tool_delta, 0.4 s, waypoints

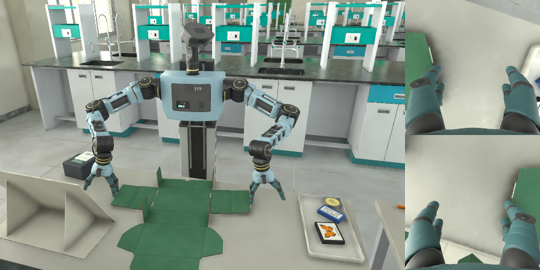R -445 733 1110, -19 98 2, 98 19 -9, 112, tips 19 -66 131, 19 63 132, -19 63 132, -19 -66 131. L 257 732 1042, 19 98 -2, 98 -19 -10, 112, tips 19 66 131, 19 -63 132, -19 -63 132, -19 66 131. Base. Camera 771, 0 40 92, 100 1 0

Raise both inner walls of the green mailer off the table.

R501512474477501500500t500500500i500506498m500507497r500500500 L499488474523500500500i500494497m500494497r500500500 B500500500
